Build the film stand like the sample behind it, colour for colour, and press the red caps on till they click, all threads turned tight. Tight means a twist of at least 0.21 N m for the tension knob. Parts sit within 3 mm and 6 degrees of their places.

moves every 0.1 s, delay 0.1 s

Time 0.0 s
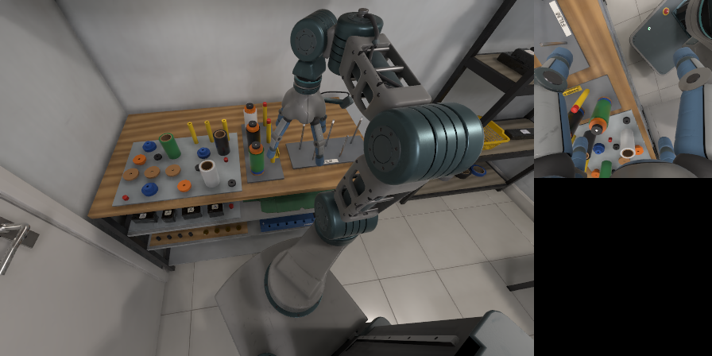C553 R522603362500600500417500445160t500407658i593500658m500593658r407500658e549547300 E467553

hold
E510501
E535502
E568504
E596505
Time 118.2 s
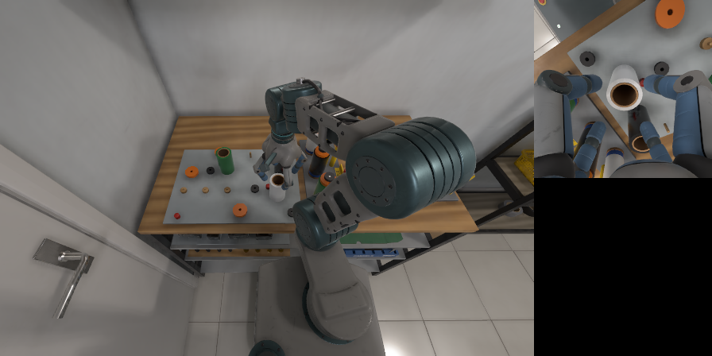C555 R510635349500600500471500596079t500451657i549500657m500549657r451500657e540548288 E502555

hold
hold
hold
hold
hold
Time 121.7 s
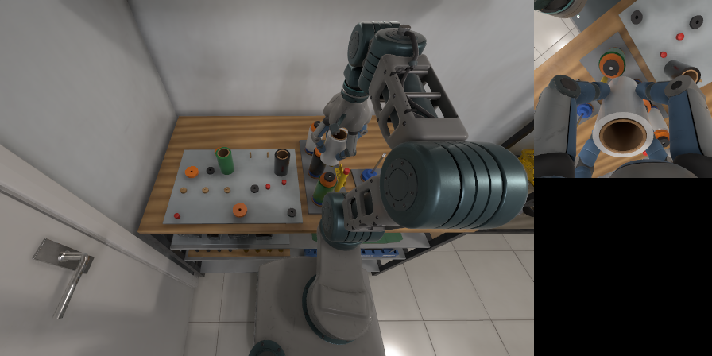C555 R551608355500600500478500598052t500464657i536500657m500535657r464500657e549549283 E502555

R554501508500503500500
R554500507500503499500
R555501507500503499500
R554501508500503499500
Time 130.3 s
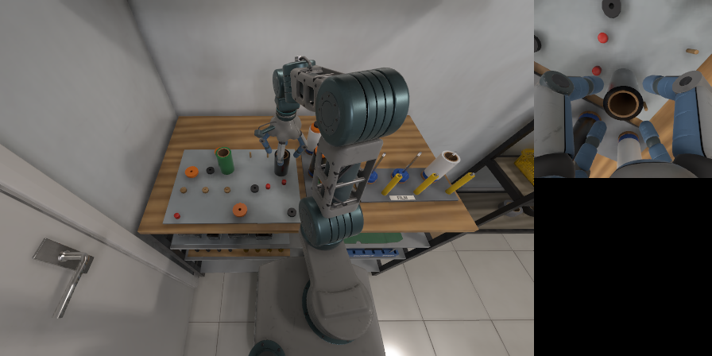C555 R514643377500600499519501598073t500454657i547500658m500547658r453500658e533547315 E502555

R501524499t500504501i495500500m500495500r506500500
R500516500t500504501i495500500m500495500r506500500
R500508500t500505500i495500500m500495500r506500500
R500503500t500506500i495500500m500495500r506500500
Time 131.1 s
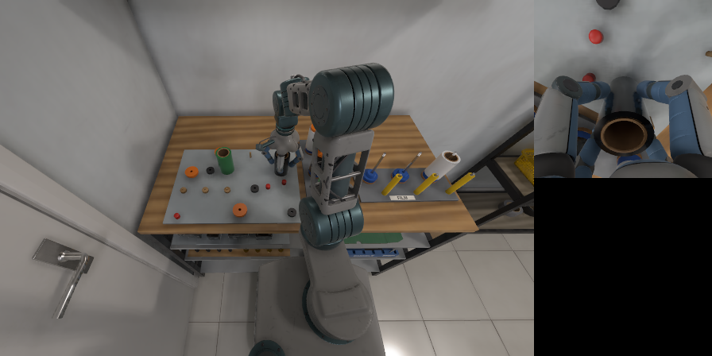C555 R514655377500600500519500598054t500464658i538500658m500537658r464500658e531549320 E502555

Rt500511495i482500493m500482493r518500493
R500496500t500513495i480500493m500480493r520500492
R501489500i481500493m500481493
R503478500
R506467499500498500500
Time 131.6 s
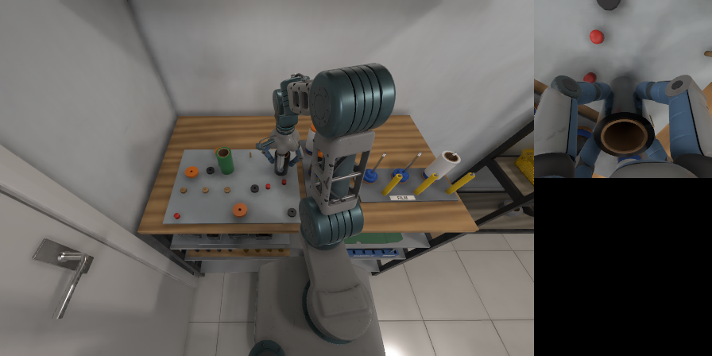C555 R514654377500600500519500598052t500465657i536500657m500536657r466500658e532548319 E502555

R512458499500496500500
R519453499500494500500
R524451499500493500500
R526452498500492500500
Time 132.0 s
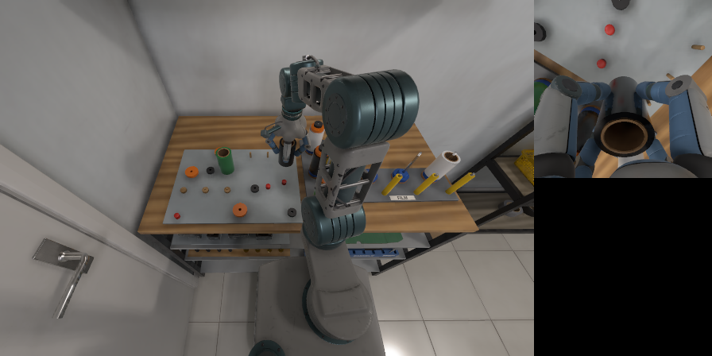C555 R519636377500600500514500599052t500465657i536500657m500536657r466500658e536546311 E502555

R528453498500491500500
R530454498499490499500
R536461497499488499500
R544475497500486500500
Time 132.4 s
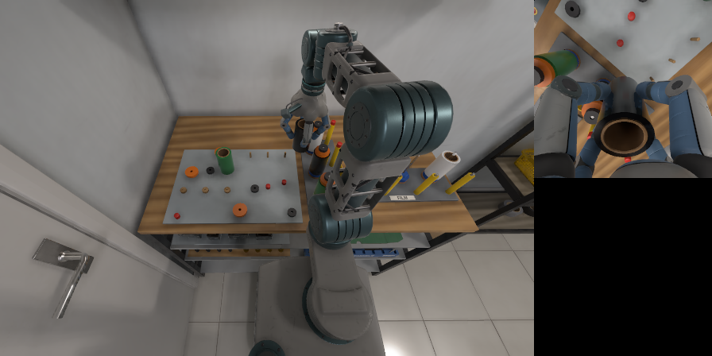C555 R529619376500600501503499600052t500465657i536500657m500536657r466500658e542546305 E502555

R552489496500484500500
R555498496500483500500
R554501496500482500500
R555502496500482499500
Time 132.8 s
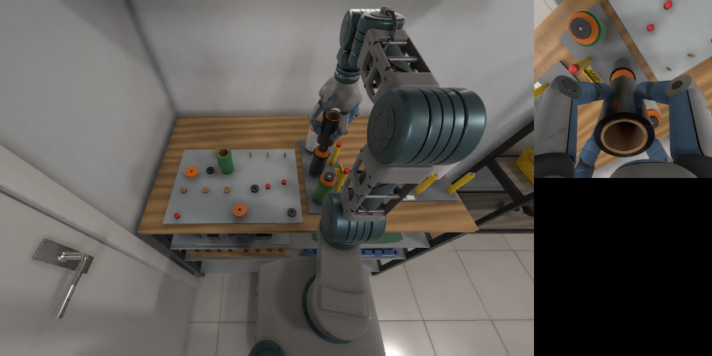C555 R548610375500600500481500598052t500465657i536500657m500536657r466500658e550546302 E502555

R555502496500483499500
R555502496500482500500
R555502496500482500500
R555502496500482499500
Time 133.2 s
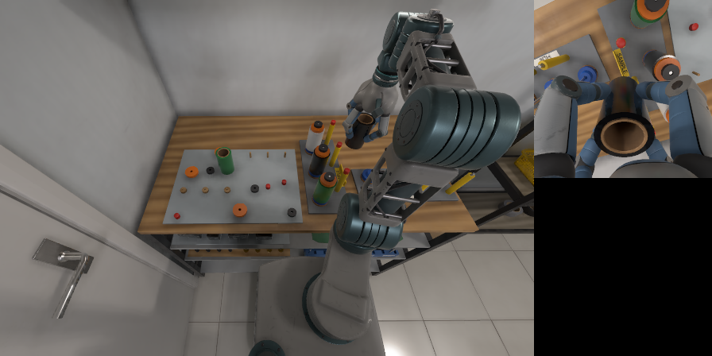C555 R572611373500600500457500590052t500465657i536500657m500536657r466500658e560546303 E502555

R554502496500483499500
R554502496500483499500
R555503496500482500500
R555503496500482500500
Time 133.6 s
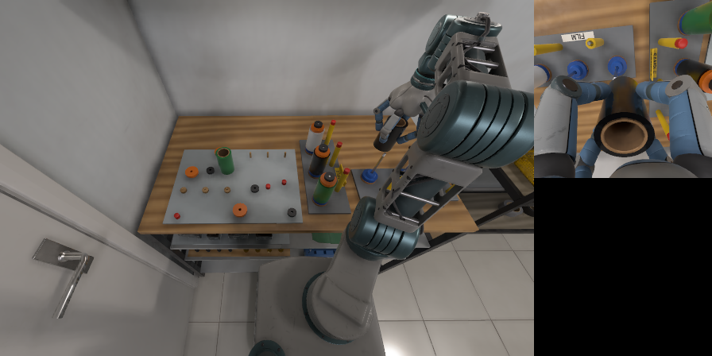C555 R598612372500600500433500574052t500465657i536500657m500536657r466500658e570547305 E502555

R553502496500483499500
R548502496501484499500
R539503497501487499500
R530504498500490499500
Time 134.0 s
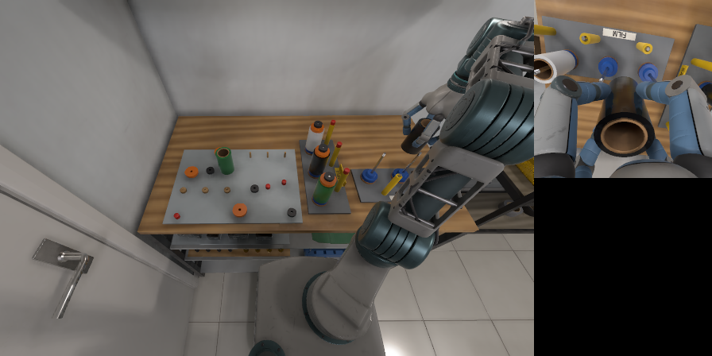C555 R618613370499600499418500557052t500465657i536500657m500536657r466500658e582549309 E502555

R519503499500494500500
hold
hold
R499499500500500499500
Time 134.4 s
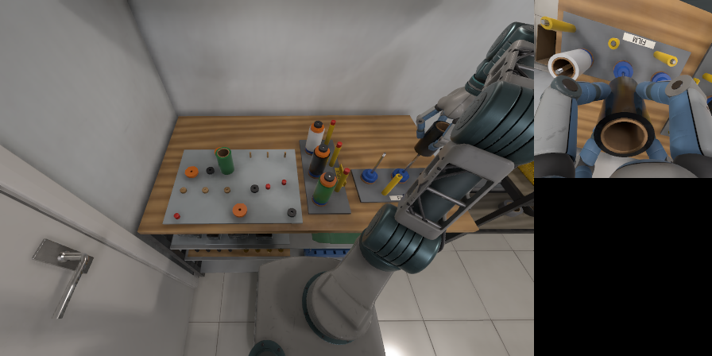C555 R629615370499600500411499546052t500465657i536500657m500536657r466500658e588551311 E502555

hold
hold
hold
hold
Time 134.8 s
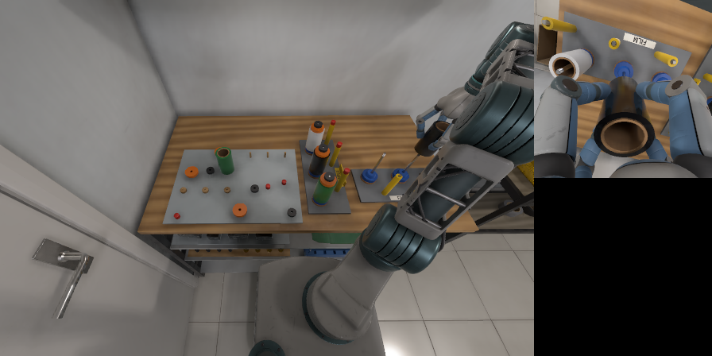C555 R629614370500600500411500546052t500465657i536500657m500536657r466500658e587551311 E502555

hold
R499499500
hold
R499500500
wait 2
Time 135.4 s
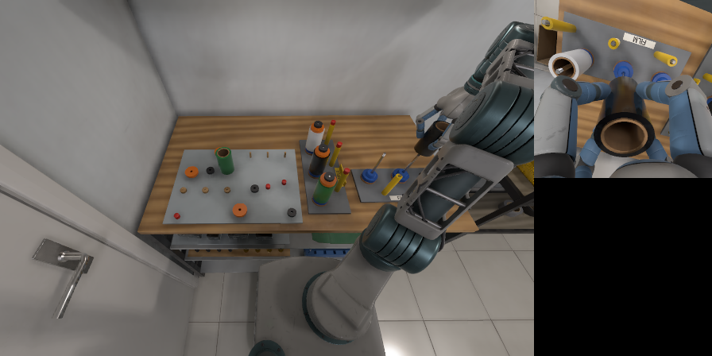C555 R629614370500600500411500546052t500465657i536500657m500536657r466500658e587551311 E502555

hold
R500507500
R499516500
R499527501
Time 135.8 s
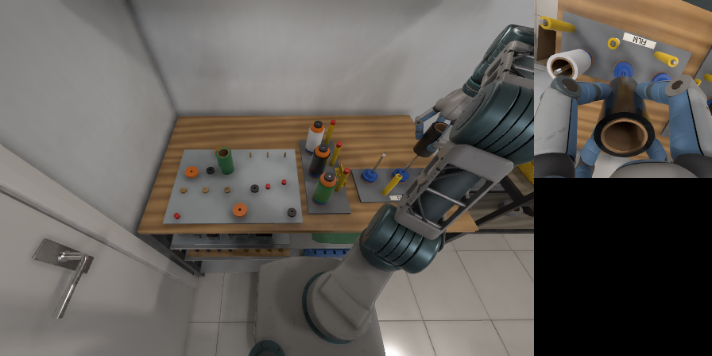C555 R629617370500600500411500546052t500465657i536500657m500536657r466500658e587551311 E502555

R500534500
R500539500
R500541500
R500538500
